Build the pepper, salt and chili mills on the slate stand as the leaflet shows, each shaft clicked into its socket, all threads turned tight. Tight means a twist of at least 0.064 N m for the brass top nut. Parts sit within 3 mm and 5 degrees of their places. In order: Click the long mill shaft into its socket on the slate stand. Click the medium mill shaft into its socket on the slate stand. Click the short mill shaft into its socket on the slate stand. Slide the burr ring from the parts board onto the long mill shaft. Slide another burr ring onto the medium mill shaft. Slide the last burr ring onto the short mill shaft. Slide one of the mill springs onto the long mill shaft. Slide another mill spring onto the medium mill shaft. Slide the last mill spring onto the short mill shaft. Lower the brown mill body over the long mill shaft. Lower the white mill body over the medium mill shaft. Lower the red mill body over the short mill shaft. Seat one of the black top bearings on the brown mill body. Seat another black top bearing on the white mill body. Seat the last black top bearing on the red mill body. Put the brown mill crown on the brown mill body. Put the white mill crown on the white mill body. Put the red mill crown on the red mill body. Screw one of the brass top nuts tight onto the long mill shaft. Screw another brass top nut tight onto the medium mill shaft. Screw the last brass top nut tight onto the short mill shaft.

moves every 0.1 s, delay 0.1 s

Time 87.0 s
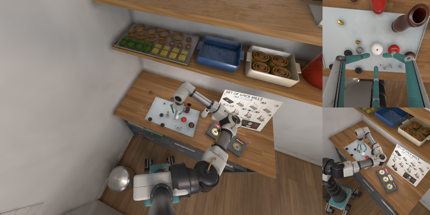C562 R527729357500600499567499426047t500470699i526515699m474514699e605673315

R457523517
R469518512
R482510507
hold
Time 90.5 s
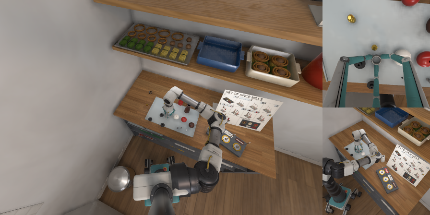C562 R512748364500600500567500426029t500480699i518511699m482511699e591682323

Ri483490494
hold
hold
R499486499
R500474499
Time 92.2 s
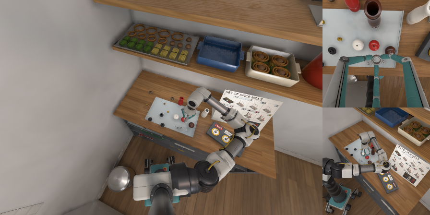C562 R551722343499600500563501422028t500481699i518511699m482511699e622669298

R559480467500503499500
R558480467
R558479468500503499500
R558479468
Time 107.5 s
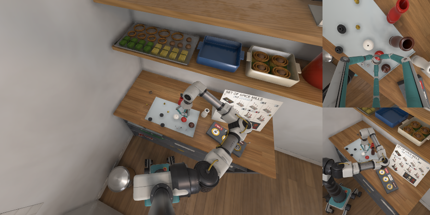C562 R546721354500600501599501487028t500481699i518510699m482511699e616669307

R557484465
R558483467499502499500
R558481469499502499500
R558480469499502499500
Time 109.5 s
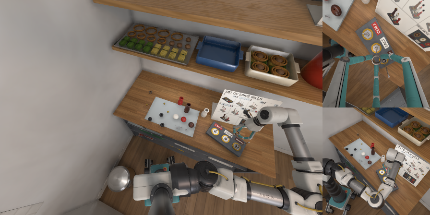C561 R630700308500600500597500477028t500481699i518510699m482511699e636640220

R498503500
R498502500
hold
R499500499
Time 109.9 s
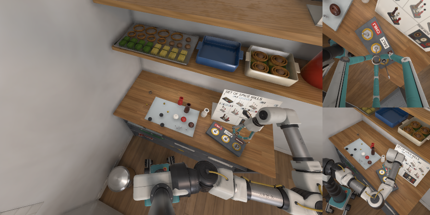C561 R630702308500600499597500477028t500481699i518510699m482511699e636641220

R499500499
hold
hold
hold
hold
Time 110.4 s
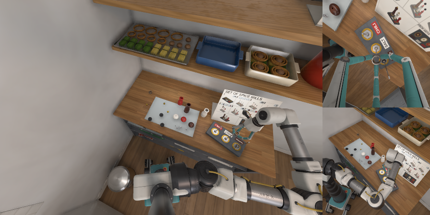C561 R630702308500600499597500477028t500481699i518510699m482511699e636641219

hold
R498498500
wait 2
R497504500501500500500
R497511500
R497522500t500513496m518489493
R498532500
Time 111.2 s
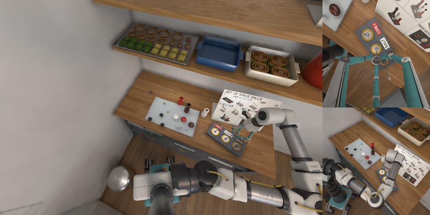C561 R630703308500600500597500477028t500481699i518510699m482511699e636641219

R499543500
R499551499
R499556499e501505502
R499557499e502507504
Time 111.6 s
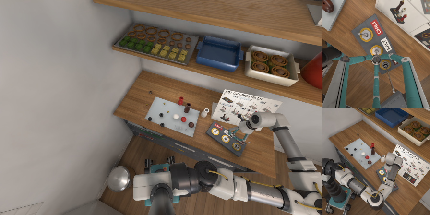C561 R630717308500600500597500477028t500481699i518510699m482510699e636640219

R498550499501500500500
R499541499
R498529499
R499519500
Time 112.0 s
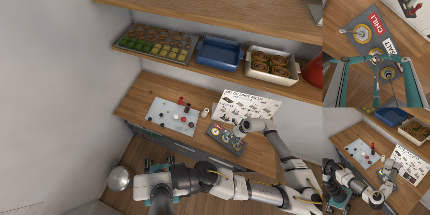C561 R630733308500600500597500477028t500481699i518510699m482510699e637642220

R499509500t500511497i484490494m515491495
Rt500509498i487491496m512493496
hold
hold
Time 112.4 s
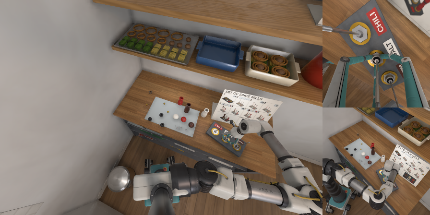C561 R630740308500600501597500477028t500481699i518510699m482510699e637642222

Ri487492495
hold
hold
R498499499500501500500t500505499i493496498m506496498
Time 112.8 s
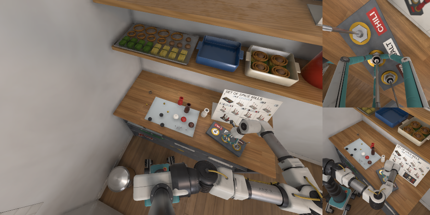C561 R630740308500600501597500477028t500480700i518510700m482510699e637642222

Rt500501500i500500501m501500500
Rt500499500i501500500m499501500
R499497500500499500500t500498500i501500500m499501500
R499487500t500498500i502501500m498501500
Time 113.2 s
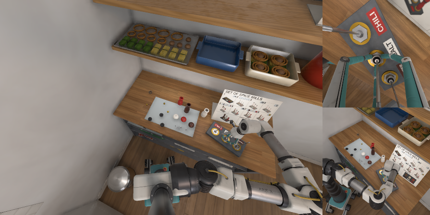C561 R630740308500600501597500476032t500479700i520511700m481512700e637642222

R499474500t500497500i502501500m498501500
R499457499t500492500i506503500m494503500e498499492
R498445499m495502500e498499491
R499437499t500496500e498499493
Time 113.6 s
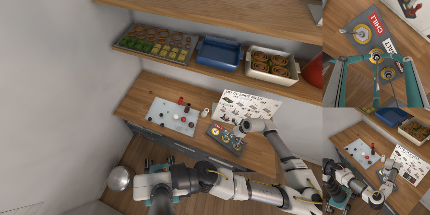C561 R630733308500600501597500477039t500475700i523513700m478513700e637641220

R498435499e499498497
R497439500
R492447501500501500500
R483460504499502500500
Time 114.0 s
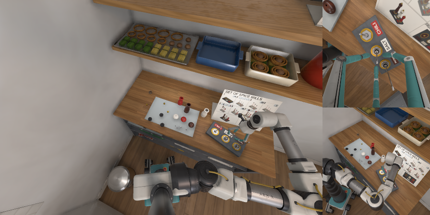C561 R629710308500600501597500477046t500470700i526514700m474515700e636641218

R472471507499503500500
R458483512499504500500
R448494517500505500500
R442504522500506500500e508512540
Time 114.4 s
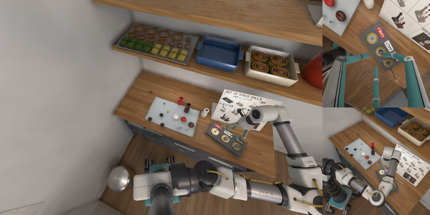C561 R620701311500600500596500474046t500470700i526514700m474515700e637641223

R441513525500507500500e507516548
R444523525500507500500
R447530524500507500500
R451534521500506501500
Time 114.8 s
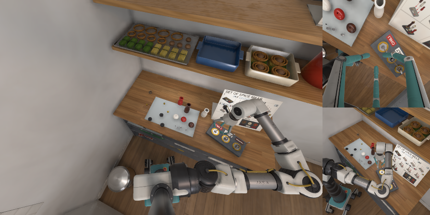C561 R601706319501600500594499466046t500470700i526514700m474515700e640645239

R455534519500504501500
R464528515500503501500
R473521511
R484511505
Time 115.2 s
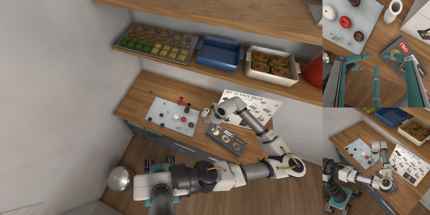C562 R588716325500600500592500462046t500470700i526514700m474515700e640651254

R492504501
hold
hold
hold
hold
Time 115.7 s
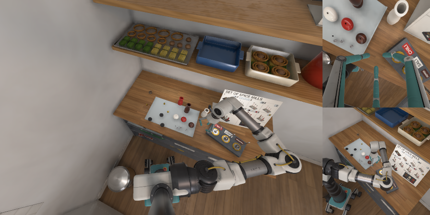C562 R584719327500600500592500461046t500470700i526514700m474515700e640653258

B499499501
B497495510
B492488527
B486480545
B482474558
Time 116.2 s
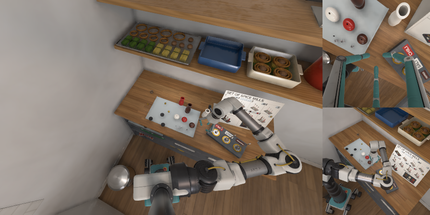C561 R585719327500600500592500461046t500470700i526514700m474515700e641653258

B481471563
B482473560
B485478550
B490487533
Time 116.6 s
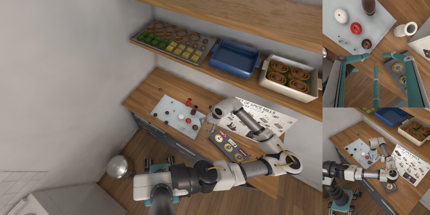C561 R586719327500600500592500461046t500470700i526514700m474515700e642653260

B496495515
B500499509
B501498516
B500495528
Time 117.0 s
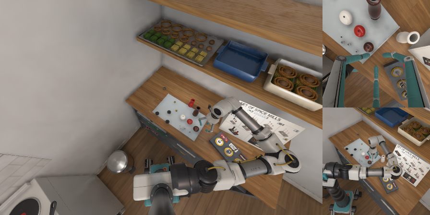C562 R582720327499600500592501461046t500470700i526514700m474515700e637653259

R501500500 B499492540
B499490551
B499488561
B499487568
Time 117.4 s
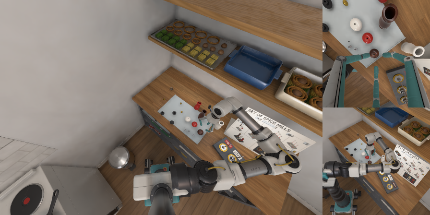C561 R585719327500600500592500461046t500470700i526514700m474515700e640653258

B499486574
B499486579
B500486582
B500486583
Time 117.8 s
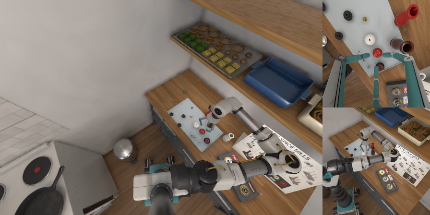C561 R584720327500600500592500461046t500470700i526514700m474515700e640653258

B500486582
B499486579
B499486574
B499487568
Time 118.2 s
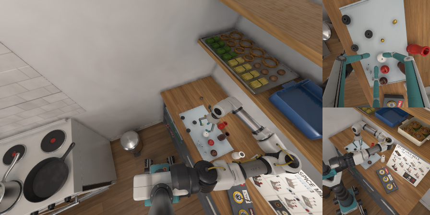C562 R584719327500600500592500461046t500470700i526514700m474515700e639653258

B499489561
B499491552
B499493541
B500495530
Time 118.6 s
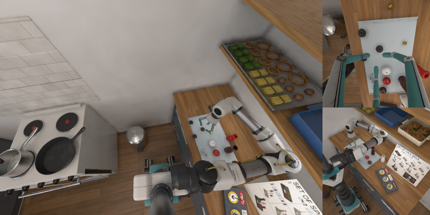C562 R584720327500600500592500461046t500470700i526514700m474515700e639653260

B500497518
hold
hold
hold
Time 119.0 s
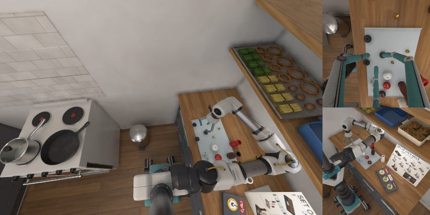C562 R584719327500600500592500461046t500470700i526514700m474515700e639653258

hold
hold
R504502510
R509506523
